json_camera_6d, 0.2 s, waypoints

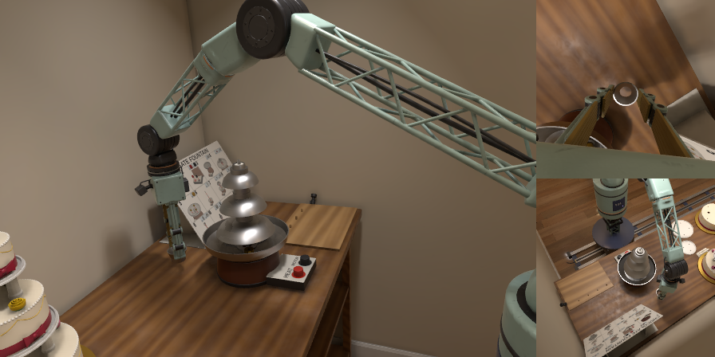R -278 204 1232, 7 94 34, -40 -28 87, 58. Camera 665, -7 -94 -33
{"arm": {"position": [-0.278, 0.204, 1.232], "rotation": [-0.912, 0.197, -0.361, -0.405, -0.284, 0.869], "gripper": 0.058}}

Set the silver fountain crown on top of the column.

{"arm": {"position": [-0.268, 0.156, 1.213], "rotation": [-0.912, 0.199, -0.359, -0.404, -0.279, 0.871], "gripper": 0.046}}
